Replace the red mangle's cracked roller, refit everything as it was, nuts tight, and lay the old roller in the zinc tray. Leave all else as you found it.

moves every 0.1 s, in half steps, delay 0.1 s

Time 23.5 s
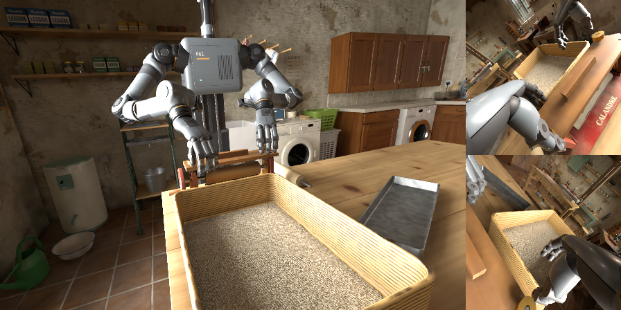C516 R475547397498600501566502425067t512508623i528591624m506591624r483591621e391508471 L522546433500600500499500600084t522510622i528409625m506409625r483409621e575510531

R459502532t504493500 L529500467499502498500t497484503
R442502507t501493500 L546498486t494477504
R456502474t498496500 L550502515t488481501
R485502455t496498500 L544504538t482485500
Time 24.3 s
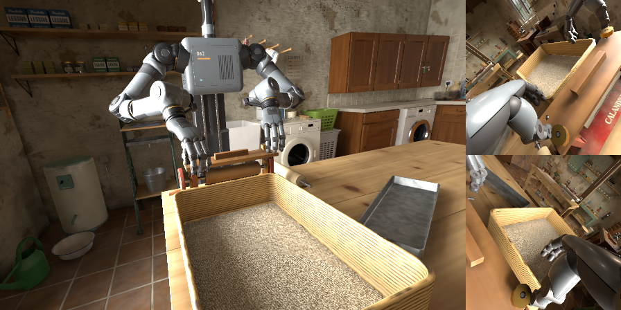C516 R471547394498600501566502425075t513499623i528591624m506591624r483591621e388507472 L528546433500600500500500600051t510477622i528409625m506409625r483409621e577509534

R513500549t505501500 L464504471501502502500t506524501
R484498551t504499500 L488504463t514523501
R456500536t501498500 L513502477t518519501
R443500508t499495500 L531500499t519513501
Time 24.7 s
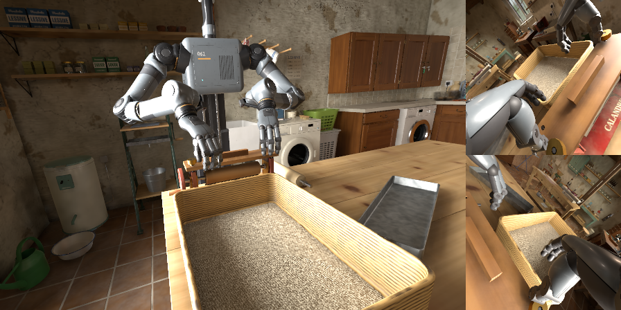C516 R475546402498600501566502425067t518507624i528591624m506591624r483591621e389509474 L525546427501600501502499600070t501496621i528409625m506409625r483409621e575509527

R452500479t496494500 L529500526t515509500
R472500454498500501500t493496500 L516502547t511508499
R509498451t494501500 L490502550
R539498465t496504500 L465502537t508506499
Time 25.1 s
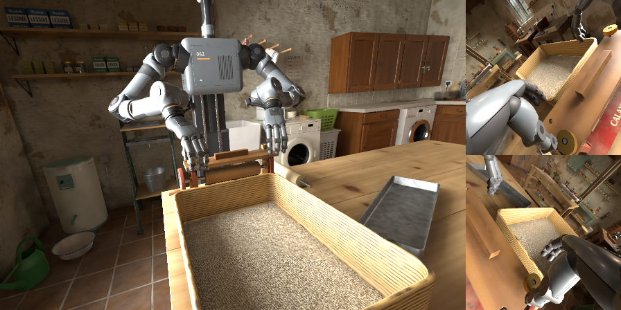C516 R466547399498600501565502424077t519497623i528591624m506591624r483591621e384507476 L530546430500600500502500600075t516501623i528409625m506409625r483409621e578508532

R549498494t499505500 L451500509t506500500
R544498524t503506501 L456500481t500495501
R525502546t507504501 L482500462t495492501
R503502555t511499501 L513498458t494492501
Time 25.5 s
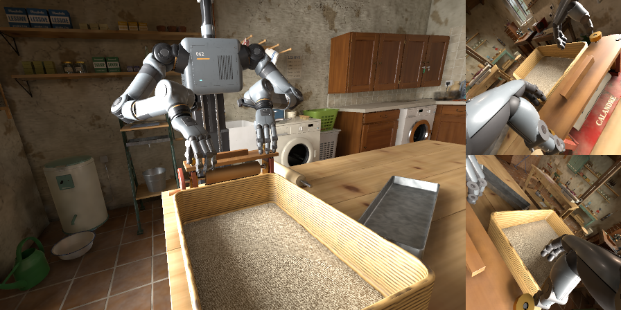C516 R473546396498600500566501425070t506505622i528591624m506591624r483591621e390508472 L521546432500600500501500600080t523505622i528409625m506409625r483409621e575510531

R471504543t511491501 L537498476
R447504518t507485500 L551496498t493495501e527482511
R446504483t501483499 L547500524t492500500
R458502458t495486499 L531502540t493504500
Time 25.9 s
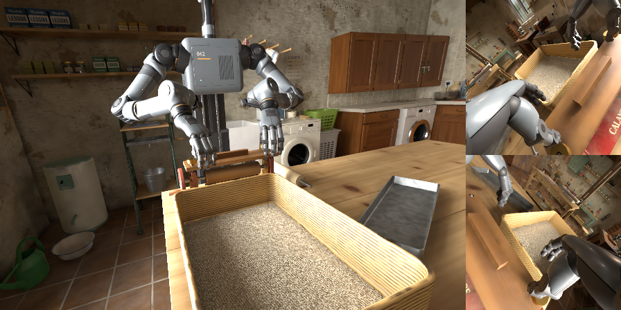C516 R471546404499600501566501425065t525510624i528591624m506591624r483591621e386508477 L527546427500600500500500600067t521493624i528409625m506409625r483409621e576509528

R474500460 L516502532t496505499
R487500477t494500500 L508502516t500503500
R496500491t496505500 L504500507t502501500
Rt497506500 Lt503500500
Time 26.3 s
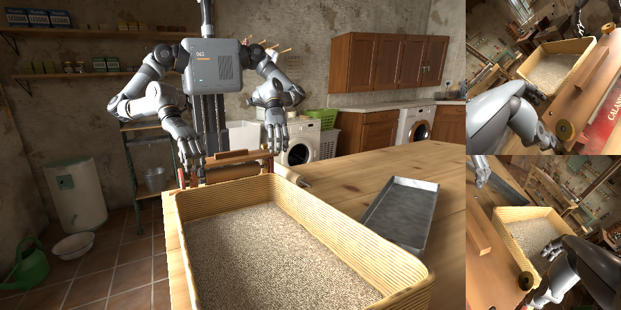C516 R465546397498600501566502425079t520496623i528591624m506591624r483591621e384506476 L532546433500600500501500600072t514497624i528409625m506409625r483409621e579507535

R501498502
Rt499503500 L501500502
hold
hold
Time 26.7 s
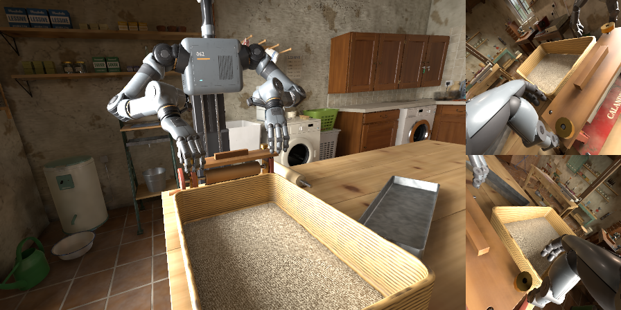C516 R464546397498600500566501425073t517501623i528591624m506591624r483591621e384506475 L532546433500600500501500600072t517497624i528409625m506409625r483409621e580507535

hold
R500500500 L500500500
hold
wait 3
L492502498
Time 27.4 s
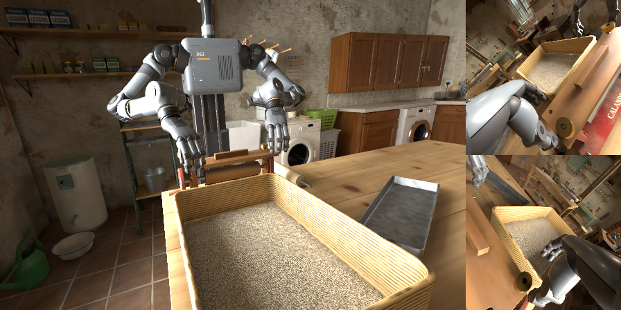C516 R465546397498600500566501425072t517502623i528591624m506591624r483591621e384506475 L532546433500600500501500600072t517497624i528409625m506409625r483409621e580507535

L483502499
R500500500 L471502510
L460500519
L450500504
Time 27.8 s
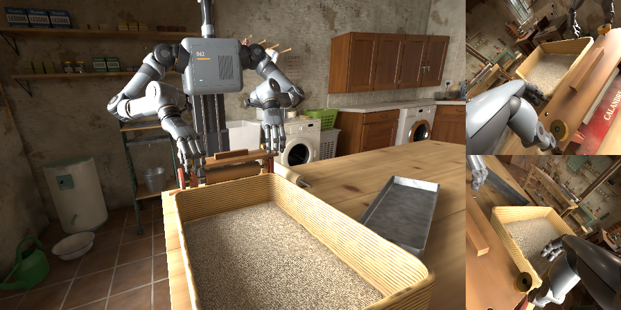C516 R465546397498600500566501425072t517502623i528591624m506591624r483591621e384506475 L528547434501600500501500600072t513498623i528409625m506409625r483409621e578508534

L451498480t506499501
L473498455t507494501
R495504496 L504500445500498500500t505491501
L534500461t501489501
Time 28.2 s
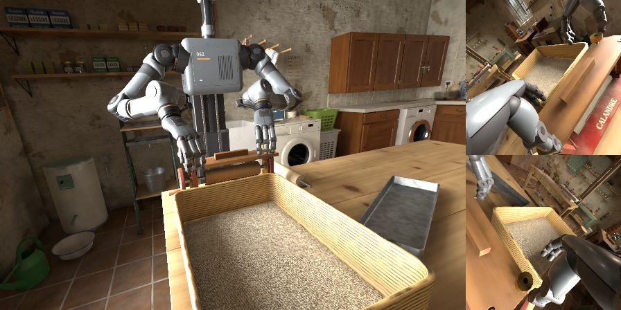C516 R464546397498600500566501425072t517502623i528591624m506591624r483591621e384506475 L521547430500600500501500600078t520504623i528409625m506409625r483409621e574511529

R503500498 L554500491t498492501
R507496503 L550500525t495495500
L526498547t495499500
L492500550t495505500e511498536
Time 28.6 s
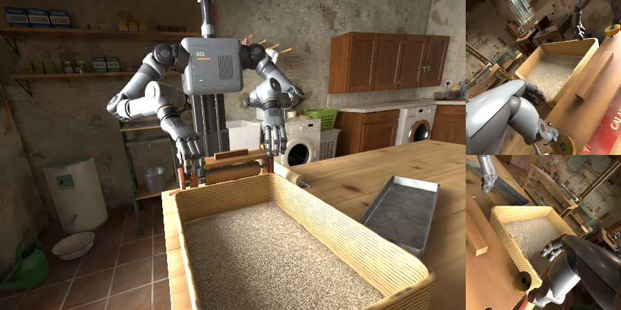C516 R465546397498600501566502425072t517502623i528591624m506591624r483591621e384506476 L529546429500600500500500600062t519487624i528409625m506409625r483409621e576509530

L463502539t498509500
L448500508t502510500
R497502499 L447498477t507507500
R494502499 L470498455t510500501
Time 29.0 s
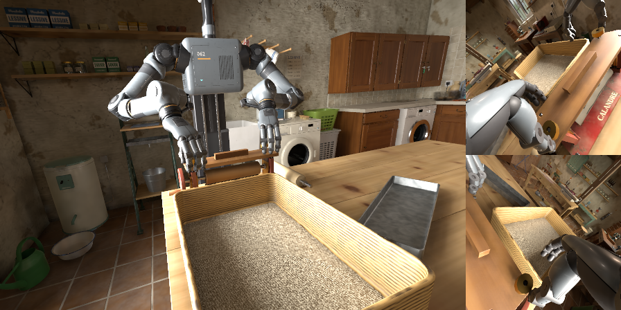C516 R465546397498600500566501425072t517502623i528591624m506591624r483591621e384506475 L524547435500600501501499600079t510504622i528409625m506409625r483409621e576509534

L500498445t508492501
L534500461t502489501
L554500488t498490501
R507498500 L551500524t495493500
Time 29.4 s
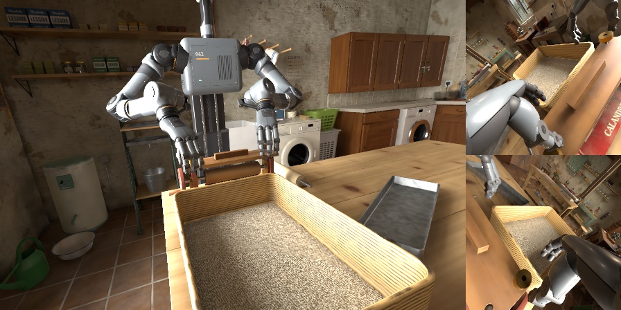C516 R464547397499600500566501424072t517502623i528591624m506591624r483591621e384506476 L524546426500600501500499600072t524497624i528409625m506409625r483409621e574510527

L529500548t493499500
R503498505 L496500553t494505499
L464502540t497511500
R496500501 L446500509t501512500
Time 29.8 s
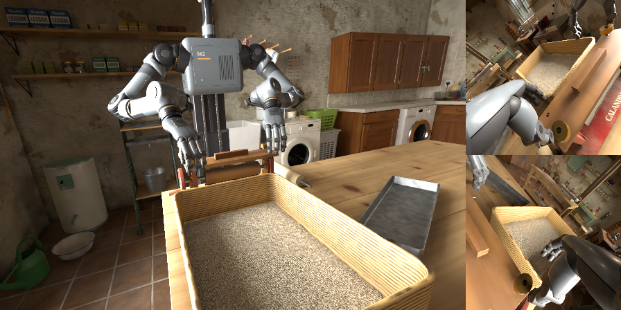C516 R465546397498600500566502425072t517502623i528591624m506591624r483591621e384506475 L529546434500600500500500600064t512489623i528409625m506409625r483409621e578509534

R494500499 L445500479t506509500e476510460
R493500497 L472498454t507500501
L505500446t504495501
L536502464t500493501
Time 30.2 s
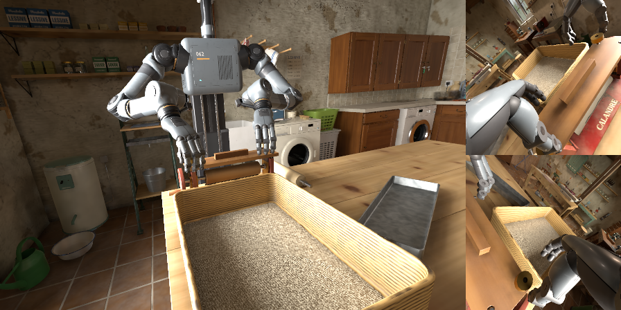C516 R464546397498600500566501425072t516502623i528591624m506591624r483591621e384506475 L521546430500600501500499600079t520504623i528409625m506409625r483409621e574510529

L555500493t497494500
R505498504 L549500528
R503498505 L525500548t496501499
L489500548t498504499
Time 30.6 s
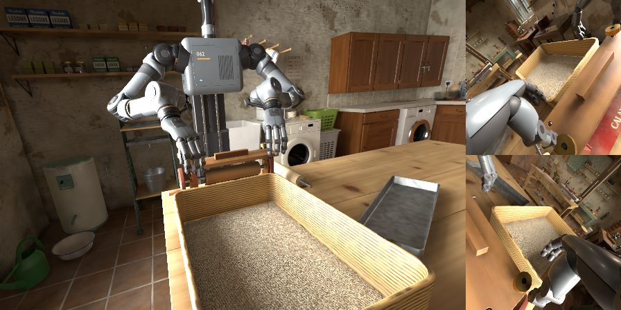C516 R465546397498600500566502425072t516502623i528591624m506591624r483591621e384506476 L530546429500600501500499600068t517493624i528409625m506409625r483409621e576508530

L463500534
L450500504t502503500
L452498474t504500501
R498502497 L478498452t503497501
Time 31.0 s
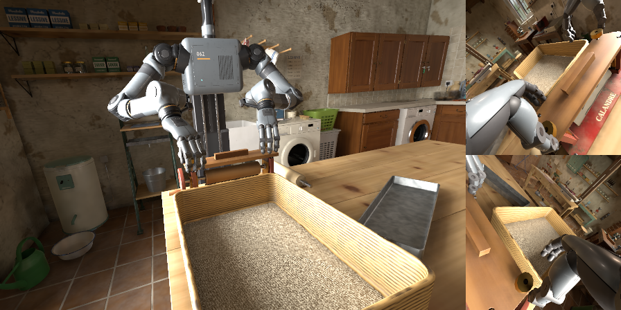C516 R465546397498600500566501425072t516502623i528591624m506591624r483591621e384506475 L523546435500600501501499600076t516502623i528409625m506409625r483409621e576510534

L508500447t500495501
L537500466t498494500e513484484
R506498501 L556500494
L550500525t497499500
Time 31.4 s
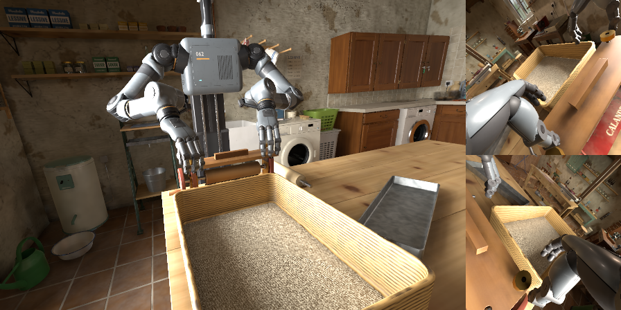C516 R464547396498600501566501425072t516502623i528591624m506591624r483591621e384506476 L525546426500600501500499600070t519495624i528409625m506409625r483409621e574510526

L532500541t498502500
L516498535t499502500
L507498517t500502500
L502500503
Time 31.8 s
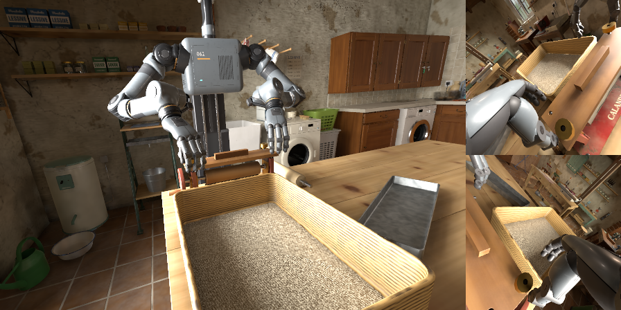C516 R465546397498600500566501425072t516502623i528591624m506591624r483591621e384506475 L532546433500600500500500600070t516496624i528409625m506409625r483409621e579508534

hold
hold
hold
R498500501
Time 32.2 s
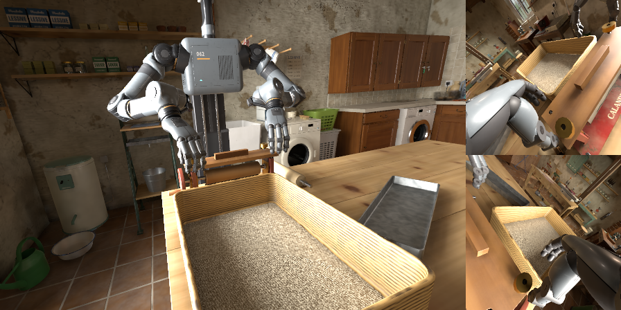C516 R465546397498600500566501425072t516502623i528591624m506591624r483591621e384506475 L532546433500600500500500600072t516497624i528409625m506409625r483409621e579507535

hold
hold
L500500500
R499500503t500505500i500496500m500497500r500498500 L501500504t501498500i500502500m500503500r500502500
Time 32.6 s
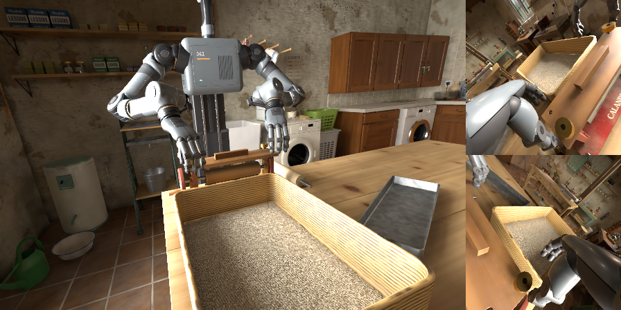C516 R465546397498600500566501425072t516502623i528591624m506591624r483591621e384506475 L532546433500600501500499600072t516497624i528409625m506409625r483409621e579507535

R490498514t500511500i499491500m500491500r501493500 L499500517t501492500i499507500m500508500r501507500
R483498528t500514500i499487500m500488500r501489500 L495498532t500489500i499511500m500512500r501511500
R491498549t500513500i499487500m500488500r501489499 L474496544t500489500i499511500m500512500r501511500
R505494562t500511500i499488500m500488500r501489499 L455494544t500490500i499511500m500512500r501512500
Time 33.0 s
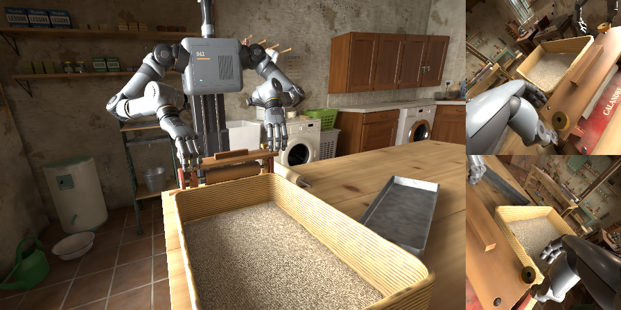C516 R463546401498600500566501425051t516513623i527580625m506581624r484582621e382506478 L531546437500600500500500600055t517489624i527417625m506418625r484417621e579507538

R508496545t500509500i499488500m500488500r501488500 L465496527t500491500i499512500m500512500r501512500
Rt500508500i499489500m500489500r501488500 L487498509t500491500i499513500m500513500r501513499
Rt500508500i500495500m500490500r501489500 Lt500491500i499512500m500506500r501508499
Rt500499500i500499500m500501500r501494500 Lt500490500i499507500m500506500r501506500
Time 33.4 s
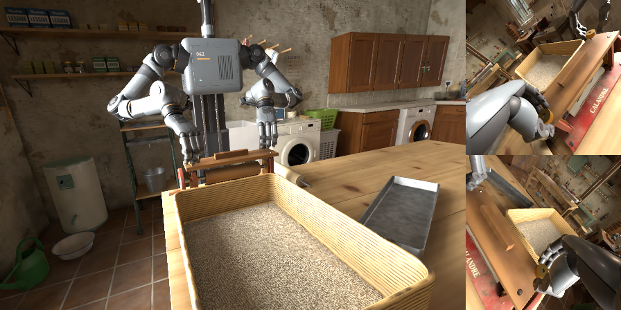C516 R464545408498600500566501425027t516524623i525567625m506568625r486568621e380507483 L525545443500600500500500600029t517478624i525432625m506433625r486432621e578509540

R498500501t501503499i500497499m500501499 Lt500497499i500503499m500503499r501506500
Rt502515495i499491497m500498498 Lt501486496i499508497m500506498r501506500
Rt503527490i499484494m500493497 Lt503475491i499515494m500507496
Ri499484494m500492497 Lt504470489i499518493m500509496
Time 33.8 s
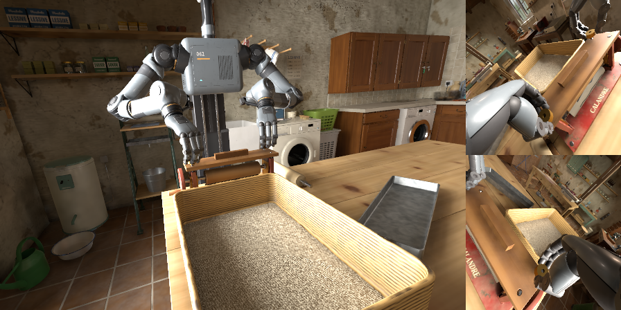C516 R464546408498600500566501425022t517529622i525566624m506568624r486564621e380507483 L525545442500600501500499600022t516474623i525436625m506436624r486439621e578509540

Rt502519494i499485496m500492498r500497500 Lt504472490r500501500
Rt502516496i499487497 Lt504471489i498520493m500510497r500503500
Lt503478493i499517495m500508498
Rm500493498 Lt503480494i499515495m500507498
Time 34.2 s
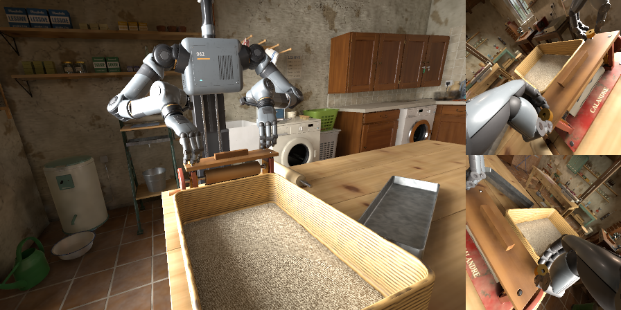C516 R464546408498600500566501425021t517529622i525565625m506567624r486561621e380507483 L526545442500600501500499600020t516473623i525436625m506437624r486442621e578509540

hold
Lt503481494i499515495
hold
R499500498500492500500 Lt503482495i499514496
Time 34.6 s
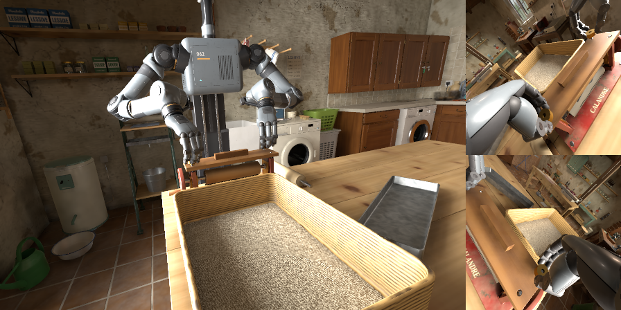C516 R464546408498600500566501425021t517528623i525564625m506567624r486561621e380507483 L526545442500600500500500600020t516473623i525436625m506437625r487443621e578509540

R500502500503458501500t503521493i499486495m500493498 Lt503481495
R498502501503420501500t502519494i499487496 L498500501500492500500t503480494i499515495
R497502499503400501500t503522492i499486495m500492497 L499498498500456500500
R497500499504396499500t503525491i499484494m500491497e505448435 L499498498502418499500e433548475
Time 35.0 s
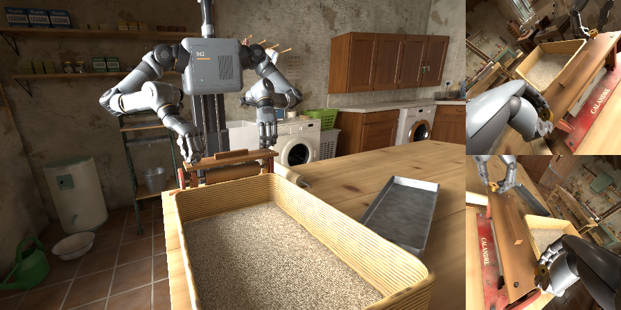C516 R464545408498600500589502455020t517528623i525564624m506567624r486561621e376500477 L526545442500600500494500600020t516474623i525436625m506438625r487443621e577510540

R497498499504400499500t503526490i499483494 L497496499502404499500t503479494
R499498498503404498500 L497496499501412497500t504476492i499517494m500508497
R499496498504410499500 L498498501499440498500t504473490i499518493
R500494500503420501500 L498498501500468500500t504472490i498519493m500509497
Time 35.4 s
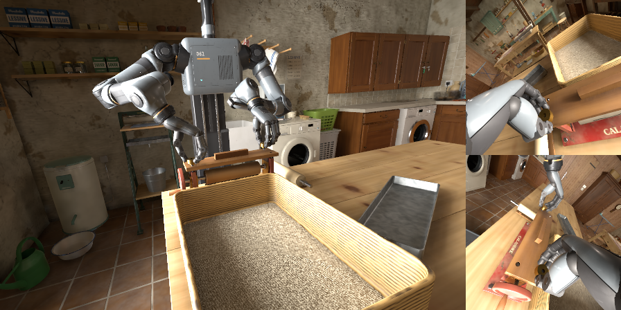C516 R464545408498600500597502525020t516529622i525564625m506567624r486561621e380492464 L525545442500600500437500577020t516474623i525436625m506438625r487443621e562519534

R500496500502444499500 L500498500500486500500m500509496
R501498502502470499500
R501498502 Lt505475491i499518493
Rt504519494i499487495m500491497 Lt504481495i499514496m500506498
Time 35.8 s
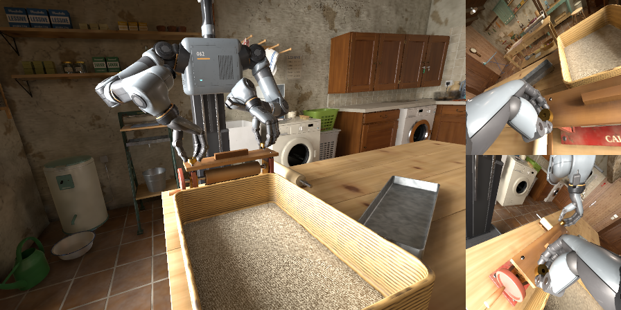C516 R464545408499600501582501557020t516529622i525564625m506567625r486561621e388491457 L525545442500600500429500571020t516473623i525436625m506438625r487443621e557521533

Rt503516495i499488496m500492497 Lt504484496i499512496m500505498
Lt503482495i499513496m500506498
Lt503484496i499512496m500505498
L497500499t502486497i499511497
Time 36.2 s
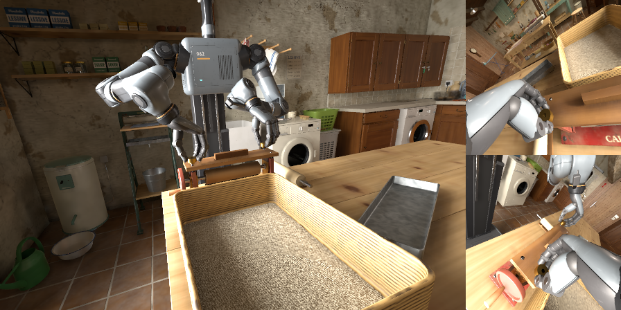C516 R464545408499600501582501557020t517529623i525564624m506567624r486561621e388491456 L525544442500600500430500571021t517474623i525436625m506438625r487443621e557521532

Lt503482495i499513496
Lt503477493i499515494m500506497
R500496500 L497496499t504473491i499518493m500508497
R500480500 L497482499t504472490
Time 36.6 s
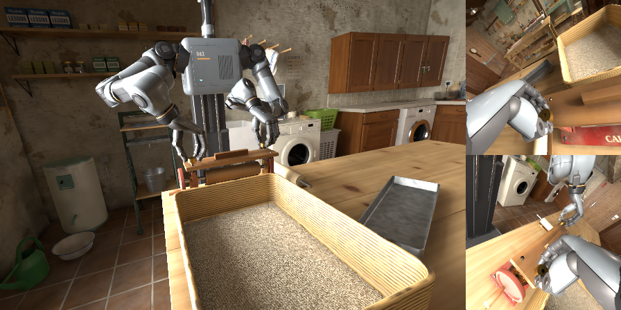C516 R464545408499600501582501557020t517529623i525564624m506567624r486561621e388491456 L525545442500600500430500571020t516474623i525436625m506438624r487443621e557521532

R501466504500502500500 L503466501500504500500t505470489i498519493m500509497
R513468527498518501500 L522470507500518500500m500509496
R526480555497536499500 L544488516500534500500t505474491i499518493m500508496e561478541
R533492572497546499500t503519494i499487496 L558512522500544500500t504481494i499514495m500506497e575468568
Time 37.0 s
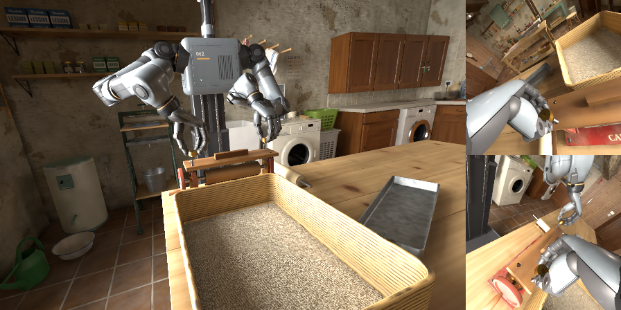C516 R465539412498600500587502549020t517529623i525564624m506567624r486561621e386489457 L528540443500600500436500577020t517473623i525436625m506438625r487443621e559520533

R536502577499550498500t503522493i499486495m500491497 L561530524498546501500m500506498e573460579
R537508574498550497500t504525491i499484494m500490496 L561542524498548501500t503479494i499516495
R533512572498548497500t504526490i499483494 L560548523500548500500t503476492i499517494m500507497
R533512572499548498500 L559548521500548500500m500507497
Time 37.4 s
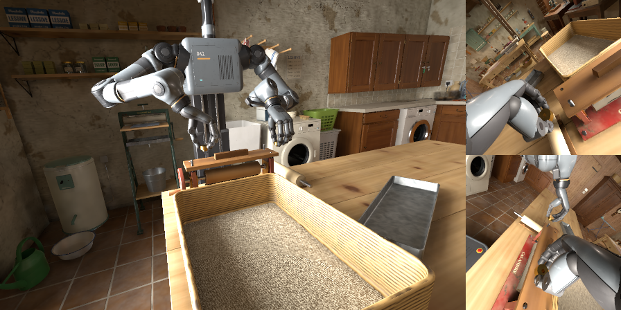C516 R473539427499600499599502515020t517529622i525564624m506567624r486561621e376491468 L541547448500600500466500594020t518473623i525436625m506438625r487443621e575512548

R534510571499548498500 L559548521498548501500t502477493
R536512572497548499500 L560548523498548501500
R536516572497550499500 L560550523498548501500t502476492i499518494
R535534568496548498500 L560550523498548501500
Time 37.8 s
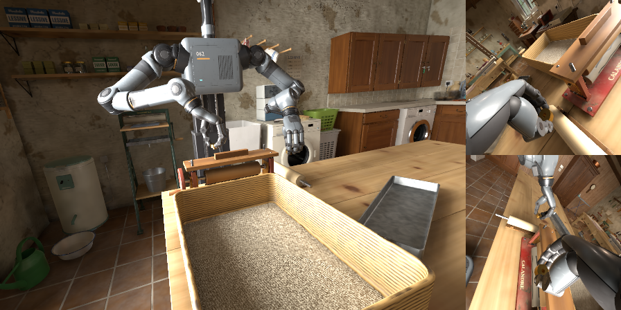C516 R480542443498600498598501480020t517529622i525564624m506567624r486561621e374499478 L554557452500600500502500600020t517473623i525436625m506438624r487443621e586499560

R530554560496544498500 L559552521499548503500
R521576543497532499500 L558558519501548502500
R512592526498518501500 L558566519500544500500t504477493i499517494
R504602509 L548578514498534501500
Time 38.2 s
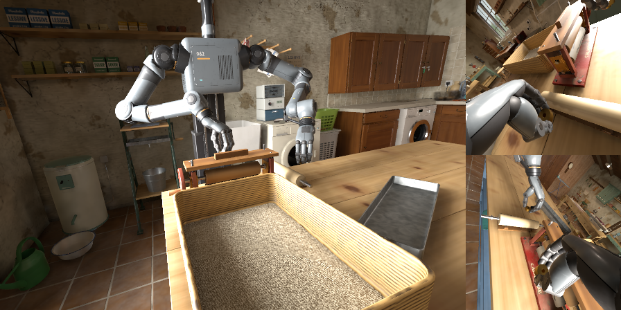C516 R486555454499600498588500453020t517529622i525564624m506567624r486561621e381512494 L567569457499600500537500593020t516473623i525436625m506438624r487443621e595484558

R500604500 L533584510498524501500t504478493i499516494
R499604498 L516566506500514500500
R497598499 L505538504
R498570501 L498516501
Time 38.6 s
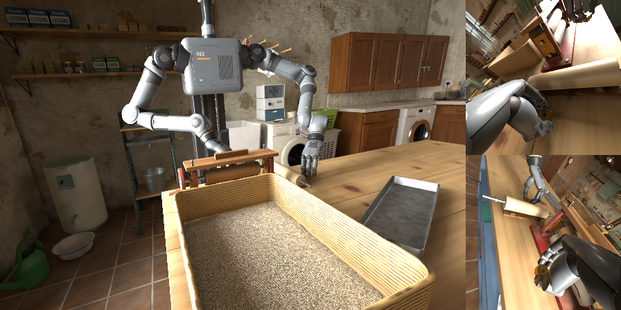C516 R486578454498600498588501452020t517529622i525564624m506567624r486561621e384516501 L573584458499600499550501586020t517474623i525436625m506438624r487443621e597482550

R499538503 L497508502t503476492i499517494
R500516500
R499508498
Lt503475492
